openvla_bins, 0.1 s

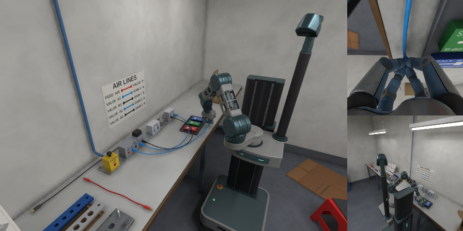R 299 41 1565, 26 49 83, -37 -74 56, 2, tips 0 -12 160, 15 0 159, 0 9 158, -6 0 158. Base. Camera 822, -1 -88 -47

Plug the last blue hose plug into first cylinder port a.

123 119 122 128 119 122 0 128 124 133 133 128 135 128 133 135 122 128 135 128 128 128
